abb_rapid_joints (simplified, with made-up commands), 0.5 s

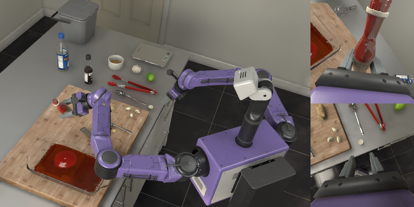R joints 106 16 82 91 -72 -78 -112, 551 66 118, 39 25 -88, 54 -84 0, 44. L joints 114 77 71 98 -108 -101 -36, 571 584 179, 42 72 -55, 88 -18 44, 48. Torso joints 732. Camera -652 851 1403, 63 -38 -68, -42 -90 11
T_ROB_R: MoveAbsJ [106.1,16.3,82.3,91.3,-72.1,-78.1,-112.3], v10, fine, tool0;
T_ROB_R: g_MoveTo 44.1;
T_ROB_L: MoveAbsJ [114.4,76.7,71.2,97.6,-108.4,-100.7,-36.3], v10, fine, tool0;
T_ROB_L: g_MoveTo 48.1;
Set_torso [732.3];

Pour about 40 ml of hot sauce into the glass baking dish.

T_ROB_R: MoveAbsJ [106.1,16.4,82.4,91.4,-72.1,-78.1,-112.3], v10, fine, tool0;
T_ROB_L: MoveAbsJ [109.3,74.2,62.0,96.0,-134.2,-83.9,-58.9], v150, fine, tool0;
T_ROB_L: g_MoveTo 38.0;
